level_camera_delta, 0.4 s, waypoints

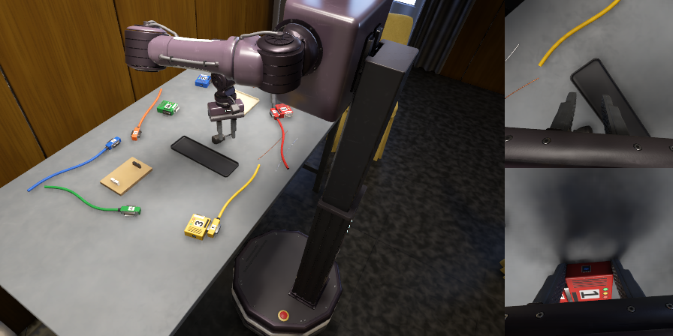R 178 913 1286, 11 94 -32, 95 0 32, 59. L -43 780 913, 4 99 -13, -96 0 -30, 33. Base. Camera 930, 4 71 70, 100 -6 0

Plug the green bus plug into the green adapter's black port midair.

R500501500499500500517 L500500500500499500500 B500500500
